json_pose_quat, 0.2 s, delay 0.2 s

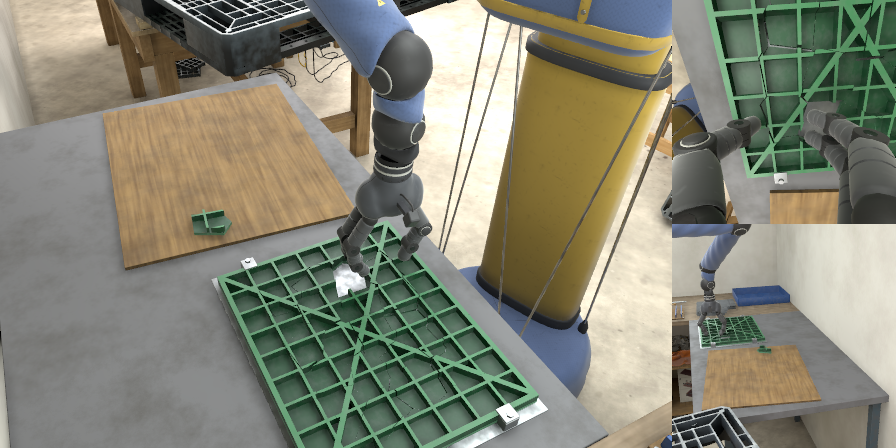R 623 -14 49, 3 -2 -100, 88 -48 4, 60, tips 0 -42 176, 15 40 178, -15 40 178. Base. Camera 1216 430 754, -55 -52 -65, -68 73 0
{"arm": {"position": [0.623, -0.014, 0.049], "rotation": [0.017, 0.860, 0.510, 0.007], "gripper": 0.060, "thumb": [0.000, -0.042, 0.176], "index": [0.015, 0.040, 0.178], "middle": [-0.015, 0.040, 0.178]}, "base": [0.000, 0.000, 0.000]}

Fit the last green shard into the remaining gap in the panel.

{"arm": {"position": [0.623, -0.013, 0.059], "rotation": [0.017, 0.860, 0.510, 0.006], "gripper": 0.059}}
